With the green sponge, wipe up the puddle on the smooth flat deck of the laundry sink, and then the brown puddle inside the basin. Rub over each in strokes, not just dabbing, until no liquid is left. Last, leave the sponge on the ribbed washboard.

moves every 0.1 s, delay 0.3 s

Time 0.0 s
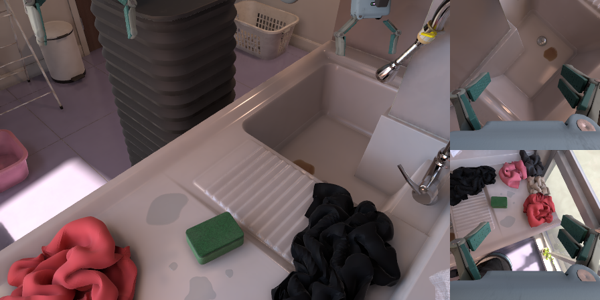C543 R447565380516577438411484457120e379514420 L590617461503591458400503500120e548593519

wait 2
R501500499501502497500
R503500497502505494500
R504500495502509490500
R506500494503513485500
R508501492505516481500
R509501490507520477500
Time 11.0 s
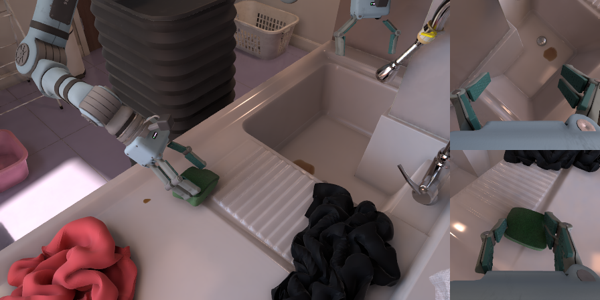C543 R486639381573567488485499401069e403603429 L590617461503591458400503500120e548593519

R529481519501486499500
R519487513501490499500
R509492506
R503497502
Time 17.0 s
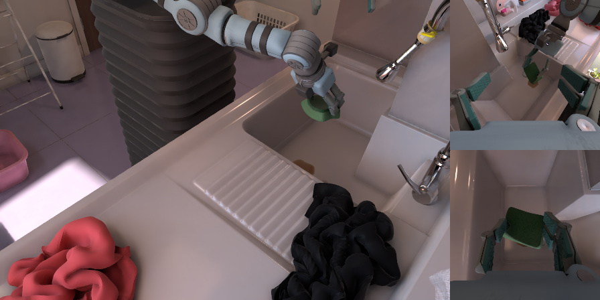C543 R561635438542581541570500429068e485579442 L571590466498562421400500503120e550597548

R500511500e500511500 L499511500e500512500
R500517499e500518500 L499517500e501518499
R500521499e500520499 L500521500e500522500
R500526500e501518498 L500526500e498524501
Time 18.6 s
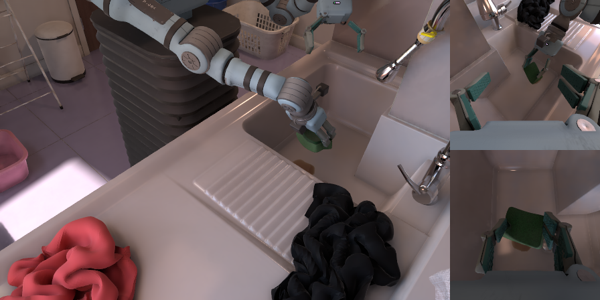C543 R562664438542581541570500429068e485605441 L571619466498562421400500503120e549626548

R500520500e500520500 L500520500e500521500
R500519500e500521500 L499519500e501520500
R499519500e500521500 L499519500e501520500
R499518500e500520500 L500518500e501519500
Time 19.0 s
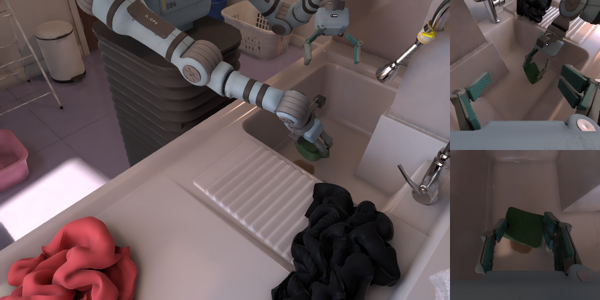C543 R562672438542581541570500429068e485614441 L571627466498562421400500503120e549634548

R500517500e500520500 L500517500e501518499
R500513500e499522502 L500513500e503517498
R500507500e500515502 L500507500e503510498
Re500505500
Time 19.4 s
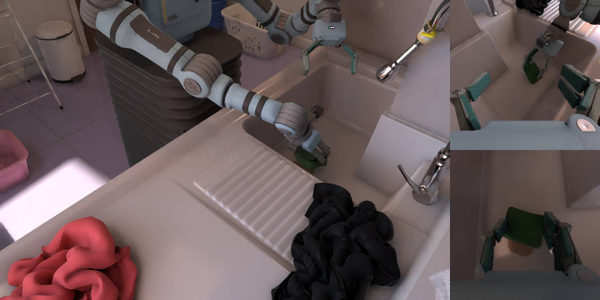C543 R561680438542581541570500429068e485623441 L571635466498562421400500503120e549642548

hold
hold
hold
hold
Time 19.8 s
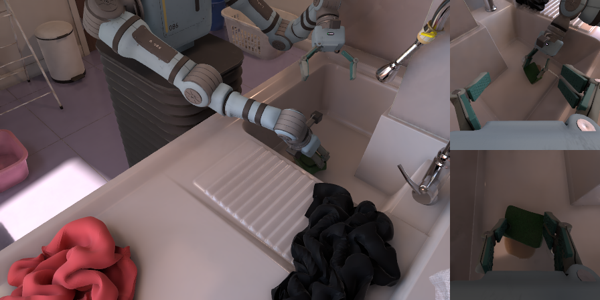C543 R562683438542581541570500429068e485626442 L572638466498562421400500503120e550645547

R499509500500502501500
R498516499499504502500
R497515497498504502500
R496510496496502503500
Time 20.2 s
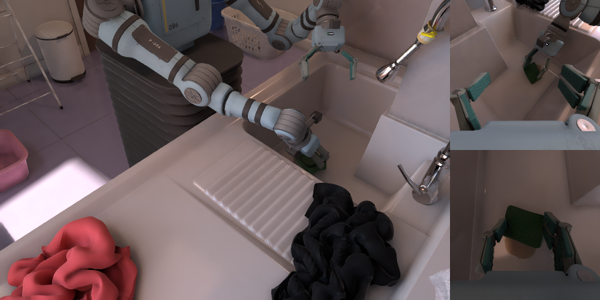C543 R562683438542581541570500429068e485626442 L571638466498562421400500503120e550645548

R493506492494500506500 L500501500
R489504488492499509500
R486503485490498510500
R485502485489497511500
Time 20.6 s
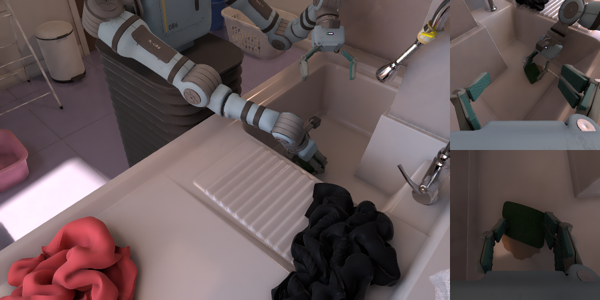C543 R560688437541584537567500426070e485627442 L571638466498562421400500503120e550645548

R487502488491497510500
R491502491494498507500
R496502498498499502500 L500500500
R500502504501498499500
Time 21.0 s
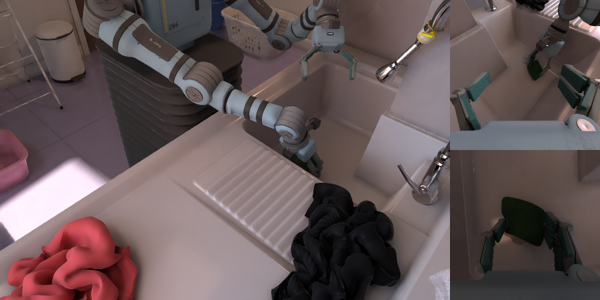C543 R555688432528592527569500428069e486624442 L571638466498562421400500503120e550645548

R504502511505497495500
R506503517508497493500
R508503521510497491500
R509502522510496491500
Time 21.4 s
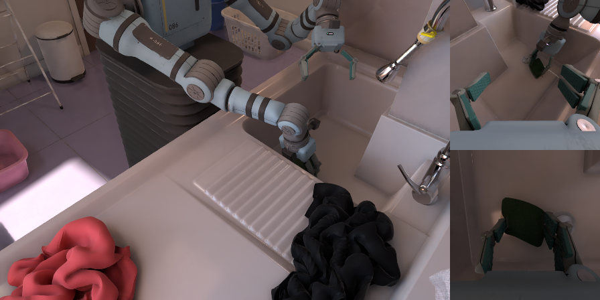C543 R554688432526593526571500430070e486625442 L571638467498562421400500503120e550645548

R506502517508497493500
R503502511505497496500
R498502503501497499500
R494502497497496502500
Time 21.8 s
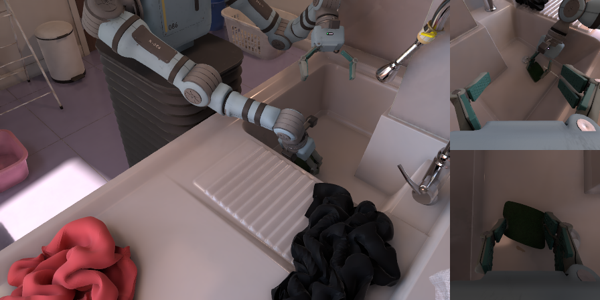C543 R558688439536585539574500433070e484628443 L571638466498562421400500503120e550645548

R490502492494494505500
R487502489491492508500
R485502486490491509500 L500500499
R485501487490492508500
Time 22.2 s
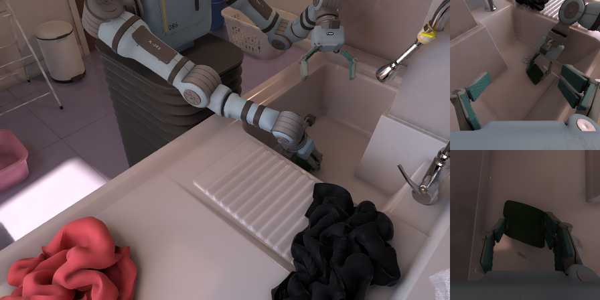C543 R557688439534585540577499437070e485627443 L571638467498562421400500503120e550645548

R488501490492494506500
R493502494495497504500
R499502498499501501500
R504502502502504499500
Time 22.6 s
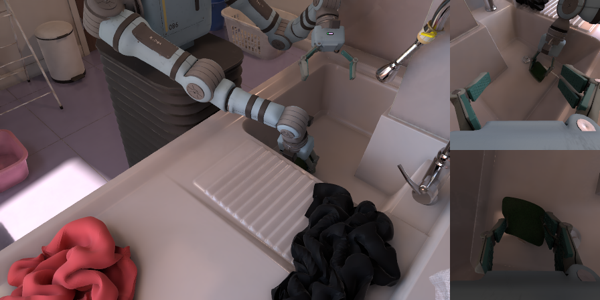C543 R552688434521593531584499446069e486624442 L571638467498562421400500503120e550645548

R509502505505507496500
R514502507507510494500
R517502509509511493500
R518502510509511493500
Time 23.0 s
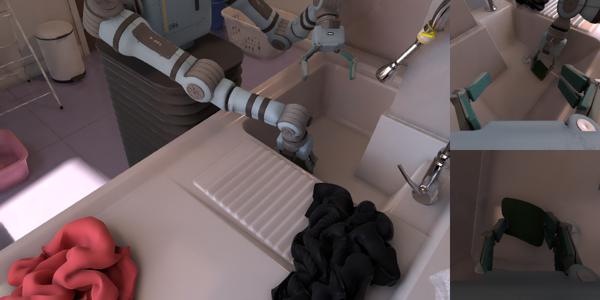C543 R552688434522593531583499444070e486624442 L571638467498562421400500503120e550645548

R517502509508510493500
R514502507506509494500
R509498505504506496500
R506492503502502498500
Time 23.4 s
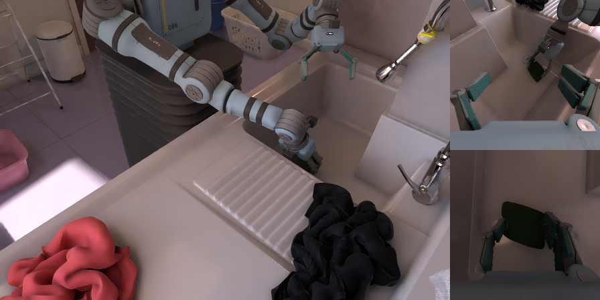C543 R558688437535586537573500432070e485624441 L571638466498562421400500503120e550645548

R505480502500498500500
R504468501499496501500
R500460498499496501500
R497455494500496500500
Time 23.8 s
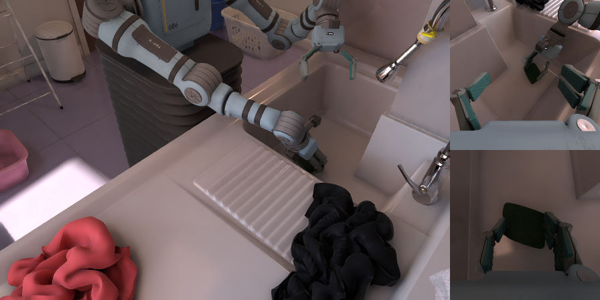C543 R561686439541583539569500427069e485626443 L571638466498562421400500503120e550645548

R491454488502498498500
R486456482505500496500
R483459478507502494500
R482461478507503494500
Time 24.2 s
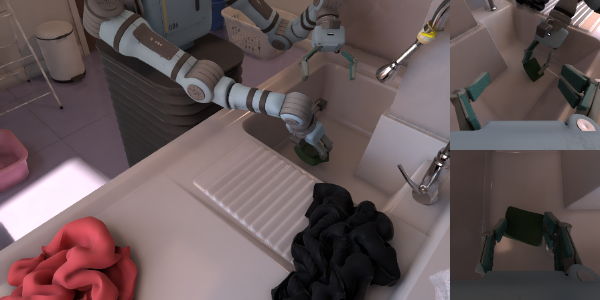C543 R561669437538583540572500431068e486625442 L571638467498562421400500503120e550645548

R485470482506502495500
R490480489505501497500
R495489494
hold
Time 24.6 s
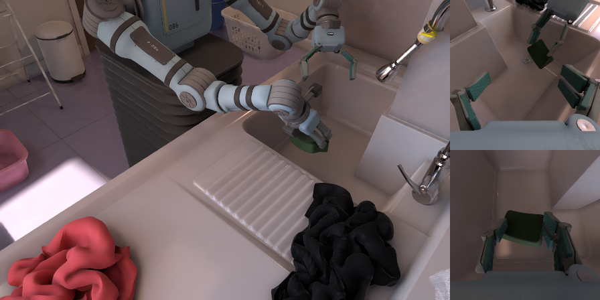C543 R554652428547577544569499428068e481628436 L571638466498562421400500503120e550645548

hold
hold
hold
hold
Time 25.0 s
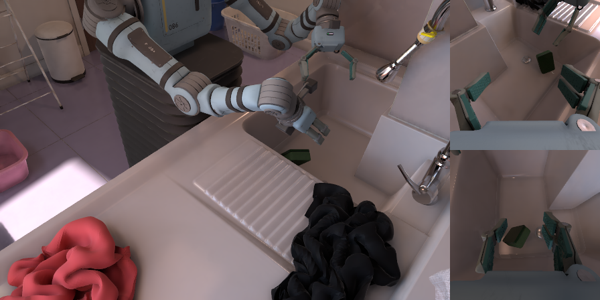C543 R553649426549574546569500427067e480627434 L571638466498562421400500503120e550645548

hold
hold
R500499500 L500499500
R500494500e500494500 L500494500e500494500
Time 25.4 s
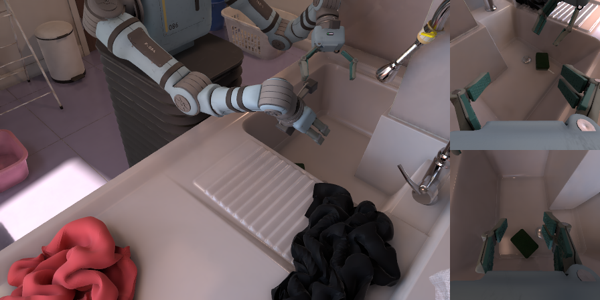C543 R553649426548574546569500428067e480627434 L571638466498562421400500503120e550645548

R500485500e500485500 L500485500e500485500
R500477500e500478500 L499478500e500478500
R499474500e500476500 L499474500e501476499
R499473500e501476500 L500473500e502476499
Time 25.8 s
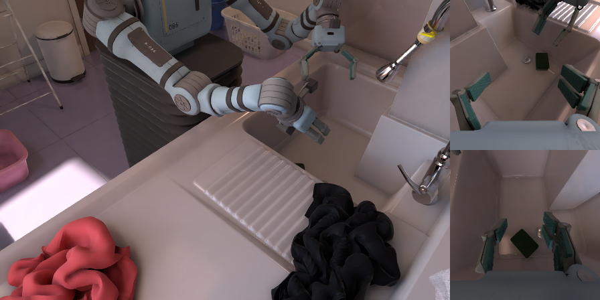C543 R553647426548574546569500427067e480624433 L572636466498562421400500503120e550642548

R500476500e500478500 L500476500e501477500
R500482500e500480501 L500482500e499480501
R500489501e499485501 L500489500e497485503
hold
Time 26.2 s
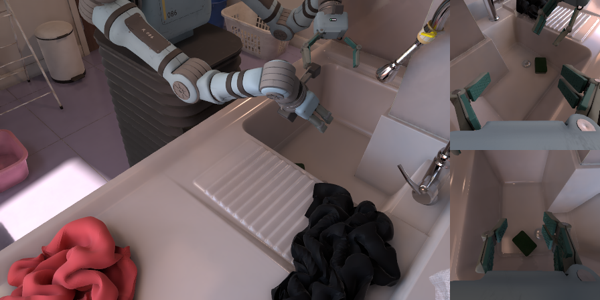C543 R553636426549574546569500427067e480614433 L571625466498562421400500503120e550632547

hold
hold
hold
hold
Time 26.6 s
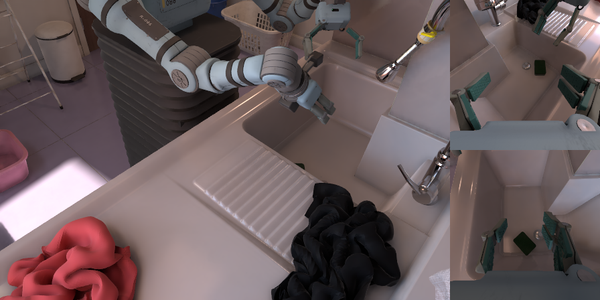C543 R553632426548574546569500428067e480611434 L571622466498562421400500503120e549628548

R492496493500502499540 L496505494501501500476
R483492485501505498540 L492512487501503500500
R473488475502508497540 L487520478502505499500
R466485468503510497540 L483527471503507499500
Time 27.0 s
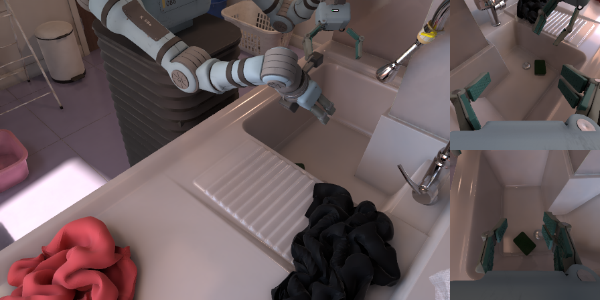C543 R553632426549574546569500427067e479611433 L571622466498562421400500503120e549629546

R460484464504511497527 L480531467503508499500
R458485463504511497500 L479533466503508500500
R457487463503511497500 L479533466504508499500
R457488463502511497500 L480534467504508499500
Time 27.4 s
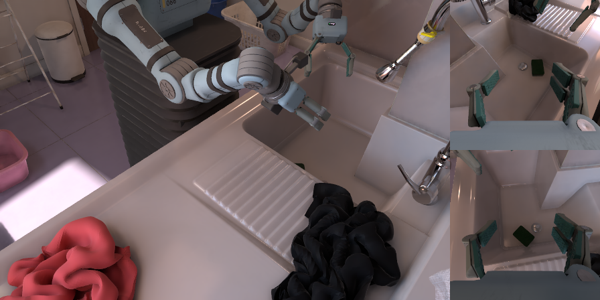C543 R541626415558571541558499419118e468618425 L566631456491564424401500511096e540635532

R455490462502511498500 L481536468504508499500
R455492463502510499500 L483538471505507498500
R456494463502510499500 L485540474506506498500
R455495463501510499500 L487543477507505497500
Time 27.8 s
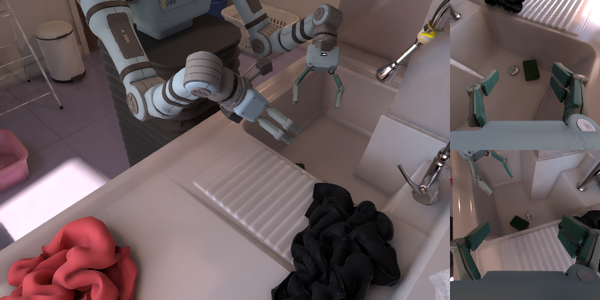C543 R523621400567567532543499410120e449620414 L558646442482567428403500524096e529637518

R456495464501510499500 L489543481507504497500
R460496467501509499500 L491540486507503497500
R468497474500507499500 L494532490505502497500
R480497483500505499500 L498520494503501497500
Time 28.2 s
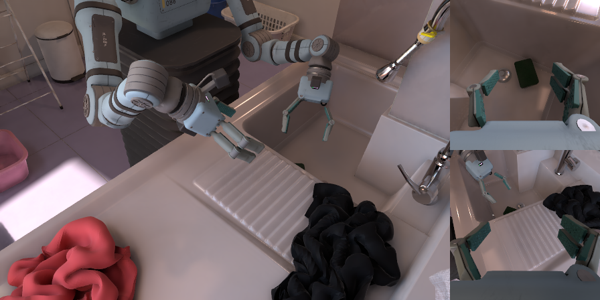C543 R504619384572565522530500404120e428616407 L551663431477574436406500533096e523635508

R490499492 L500510498502500498500
R497499498 L501503500
hold
hold
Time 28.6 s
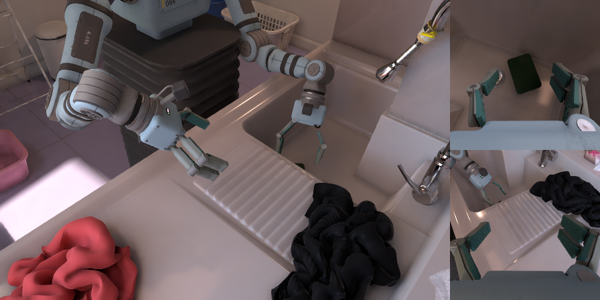C543 R493617374575564516520500402120e417613405 L549675427477578442407500537096e522633505

R500500500 L500507498502499499500
L500515496504499499500
L500521495504499499500
L500524495504499498500
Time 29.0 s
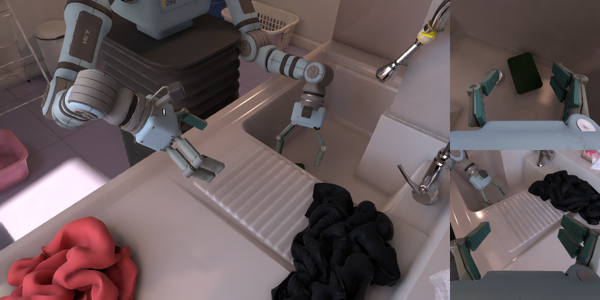C543 R492617374575564516520500402120e417613405 L549676427478579443407500536096e522632504

L500521497
L499516499
L500508500
hold
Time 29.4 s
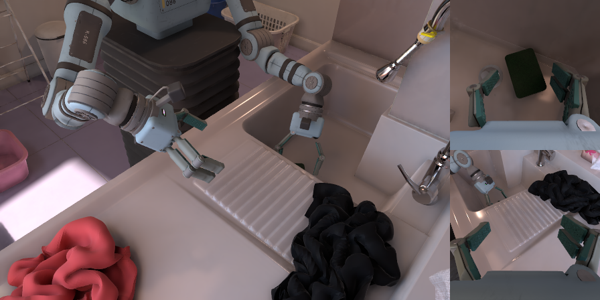C543 R492617374575564516520500402120e417613405 L549685424480583447407500536096e523629501

hold
L500500500500500500460
L500500500500500500460
L500500500500500500460
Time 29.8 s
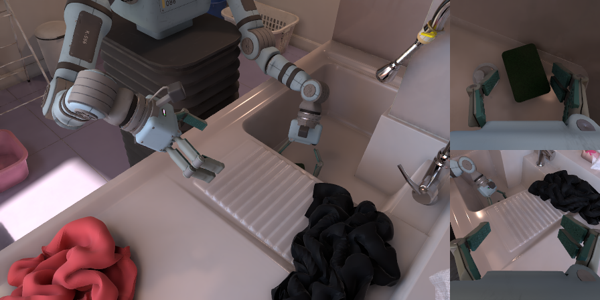C543 R492617374575564516520500402120e417613405 L549688424480583447406500535096e524629501

L500500500500500500461
hold
hold
hold
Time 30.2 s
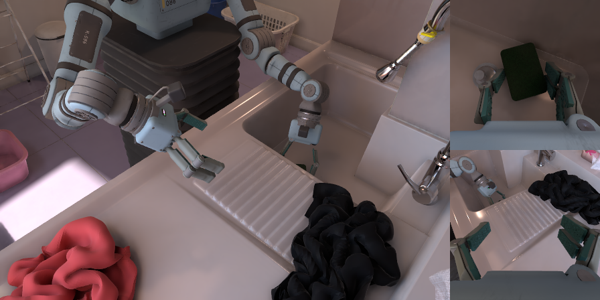C543 R492617374575564516520500402120e417613405 L549688424480583447406500535057e524629501

hold
L501492501
L501481502
L500469502498502501500
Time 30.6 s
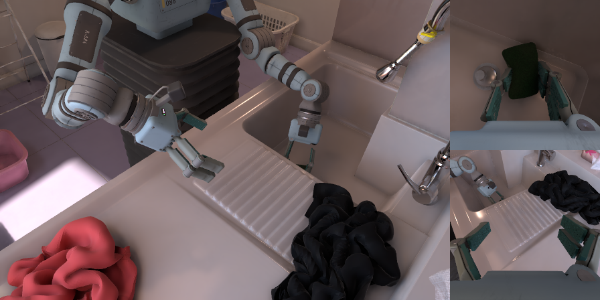C543 R492617374575564516520500402120e417613405 L549688424480583447406500535047e524629501

L500460501496504502500
L499452500494506503500
L498447499493508504500
L495446496492510505500
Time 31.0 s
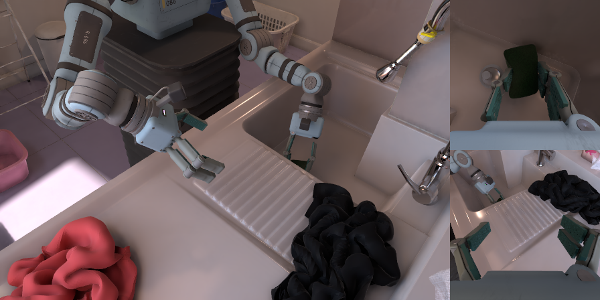C543 R492617374575564516520500402120e417613405 L549679425479582446407501536046e522631502

L491447492492510505500
L486450486493510505500
L481454480494510505500
L477460476494509504500
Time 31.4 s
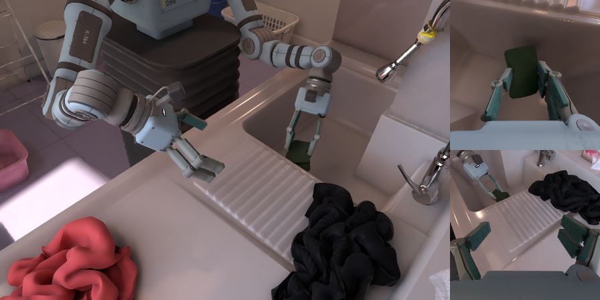C543 R492617374575564516520500402120e417613405 L548657424470575441411501546046e526628501

L476467475495507503500
L480476479497506502500
L487484486498504502500
L494492494
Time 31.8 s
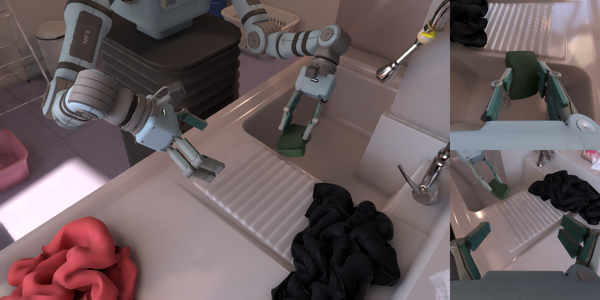C543 R492617374575564516520500402120e417613405 L540640416458568440418500557046e527619493

hold
hold
hold
L495502493499501501500
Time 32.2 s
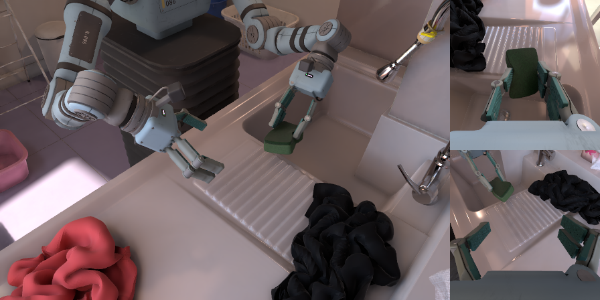C543 R492617374575564516520500402120e417613405 L535634410454566440421500561046e527615490

L489504485498502501500
L483506476498502501500
L480508471497502501500
L481513473497502502500
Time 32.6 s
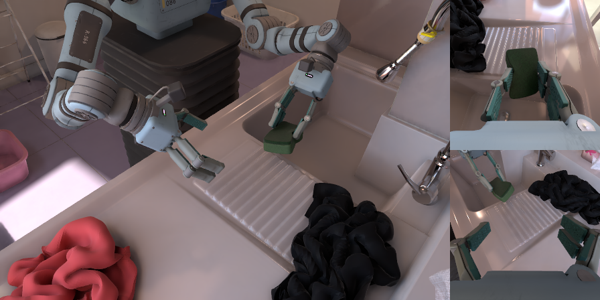C543 R492617374575564516520500402120e417613405 L534635409453565440421499562046e526614489

L486516480498502501500
L491517487
L496515493
L499509497
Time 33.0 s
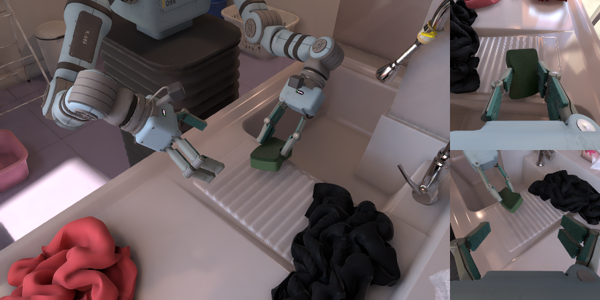C543 R492617374575564516520500402120e417613405 L526639398449562440424499565046e526606484

hold
hold
L501503499
hold
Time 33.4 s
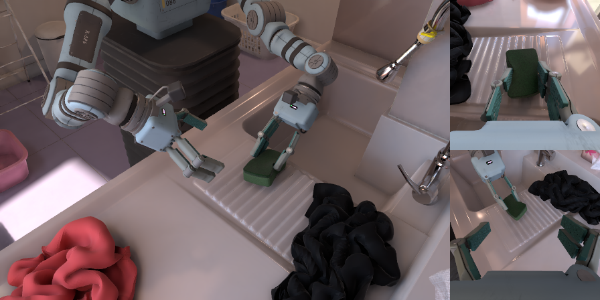C543 R492617375575564516520500402120e417613405 L524644395448561440424500565046e526602483

hold
L500500500500500500500
hold
hold
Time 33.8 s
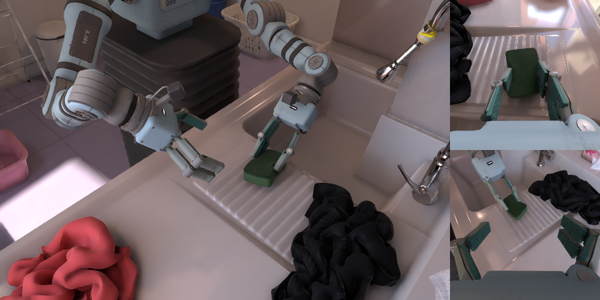C543 R492617374575564516520500402120e417613405 L524644395449561440424500565046e526602483

hold
L500501500500500500540
L500501500500500500540
L501502500500500500540
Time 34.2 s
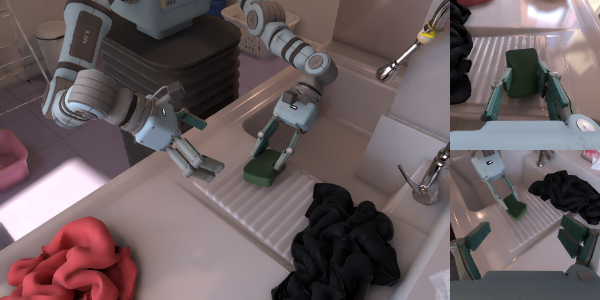C543 R492617374575564516520500402120e417613405 L524644395448561440424500565046e526602483

L501501500500500500540
L500499500500500500528
L500499500
hold
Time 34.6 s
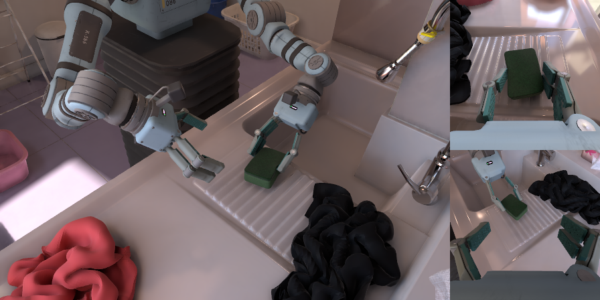C543 R492617374575564516520500402120e417613405 L524644395448561440424499565083e527602483

L502494502500499499500
L504488505
L507479510
L511472515500499500500
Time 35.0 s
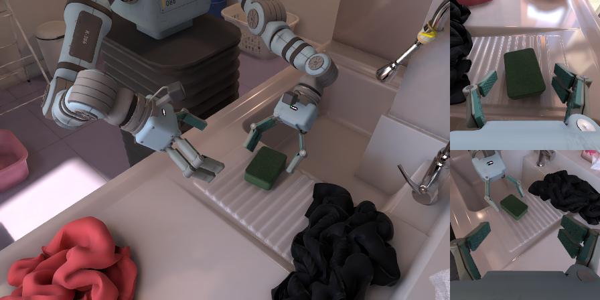C543 R492617374575564516520500402120e417613405 L524644395448561440424500565102e526603483

L515469523501497500500
L519472529501495500500
L519476530502495500500
L518479528502495500500
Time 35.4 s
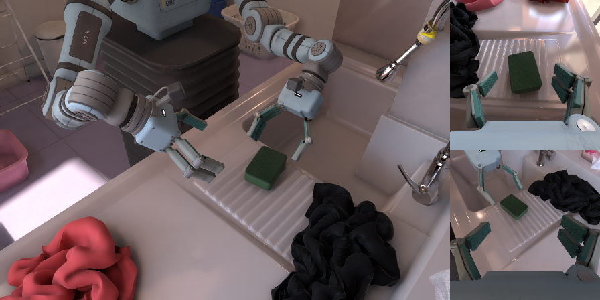C543 R492617374575564516520500402120e417613405 L528634400451562439422501563102e525610486

L514484522502496500500
L510489515501498500500
L505495508
hold
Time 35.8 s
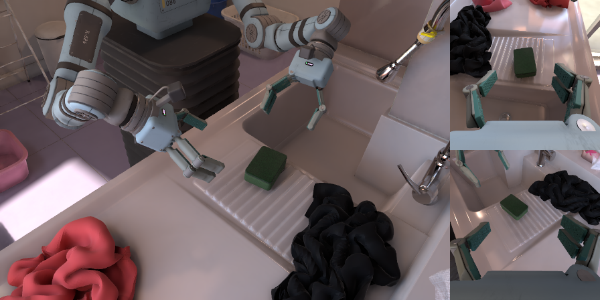C543 R492617374575564516520500402120e417613405 L536624412457564436417501556102e527616490

hold
hold
hold
L500499501
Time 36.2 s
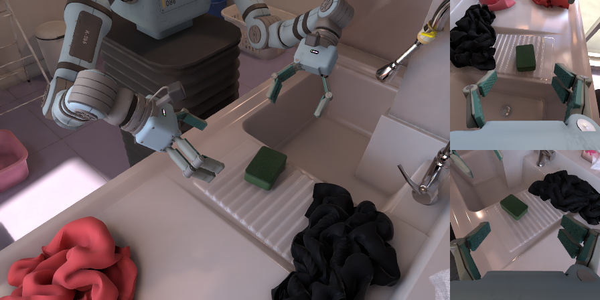C543 R492617374575564516520500402120e417613405 L538622415458564436417500555102e528616491

hold
hold
hold
hold
